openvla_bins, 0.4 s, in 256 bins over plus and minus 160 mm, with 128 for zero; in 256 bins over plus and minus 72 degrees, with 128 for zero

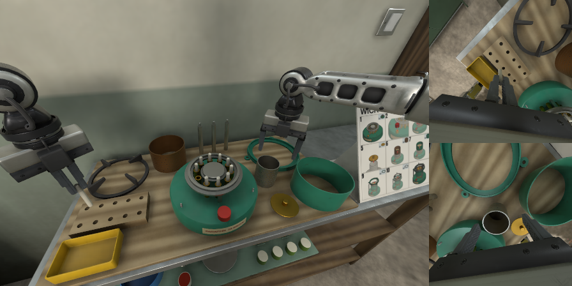R 197 24 511, 0 82 58, 89 26 -37, 90. L -298 91 350, 0 82 58, 64 -45 63, 9. Base. Camera 452, 0 -82 -58

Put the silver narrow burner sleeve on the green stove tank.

115 136 129 128 128 128 209 202 102 137 128 128 128 13 128 128 128
